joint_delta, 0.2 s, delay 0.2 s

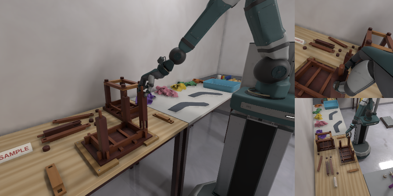R joints 56 17 126 -7 46, 389 -420 1058, 50 3 -87, -1 -100 -4, 15, tips 16 26 124, 16 68 125, 6 44 63. Torso joints 701. Base. Camera 834 73 1267, -66 -68 -33, -72 69 0

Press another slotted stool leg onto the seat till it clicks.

R499502501497501486t502511497i501488497m500501499 B500500500
